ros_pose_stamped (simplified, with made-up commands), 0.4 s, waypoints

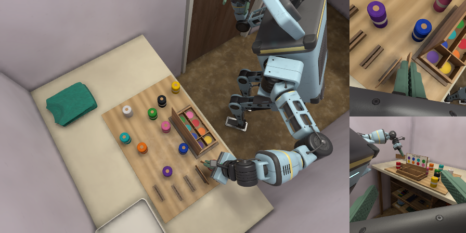R 371 -61 243, -12 99 2, 95 11 28, 110. L 235 712 150, 54 -5 -84, -10 -99 -1, 2. Base. Camera 336 867 1051, 11 -31 -94, -93 -38 1
right_pose: {position: {x: 0.3712, y: -0.0607, z: 0.2428}, orientation: {x: -0.384, y: -0.583, z: -0.547, w: 0.462}}
right_gripper: {position: 0.1100}
left_pose: {position: {x: 0.2354, y: 0.7119, z: 0.1505}, orientation: {x: 0.958, y: -0.050, z: 0.281, w: 0.012}}
left_gripper: {position: 0.0020}
base: {forward: 0.0000, left: 0.0000, turn_left: 0.000}

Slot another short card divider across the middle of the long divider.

right_pose: {position: {x: 0.3714, y: -0.0610, z: 0.2429}, orientation: {x: -0.384, y: -0.583, z: -0.547, w: 0.462}}
left_pose: {position: {x: 0.2332, y: 0.6470, z: 0.1653}, orientation: {x: 0.952, y: 0.120, z: 0.280, w: -0.038}}
left_gripper: {position: 0.0003}
base: {forward: -0.0001, left: 0.0000, turn_left: 0.000}
